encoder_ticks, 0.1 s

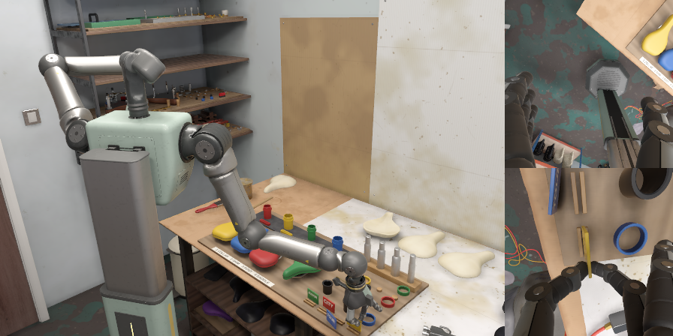R joints 4 14 105 82 -1 -91 -72, 28 -718 68, 12 -8 -99, 84 -52 14, 0, tips 0 -8 144, 23 85 143, 0 7 146, -23 85 143. L joints 149 43 -128 116 -79 38 -118, 451 261 537, 0 0 -100, 0 -100 0, 126, tips 0 76 145, 23 -74 147, 0 -74 147, -23 -74 147. Torso joints 870. Base. Camera -1139 -769 1059, 88 29 -36, 29 -95 -5
2098,2207,3242,2977,2033,1011,1230,0,0,-8,144,23,85,143,0,7,146,-23,85,143,3740,2541,588,3368,1147,2483,707,126,0,76,145,23,-74,147,0,-74,147,-23,-74,147,870,0,0,2048

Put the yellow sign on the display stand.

2108,2193,3219,3060,2038,937,1248,0,0,16,129,23,89,139,0,-30,119,-23,89,139,3739,2541,587,3367,1147,2483,706,126,0,76,145,23,-74,147,0,-74,147,-23,-74,147,870,0,0,2048
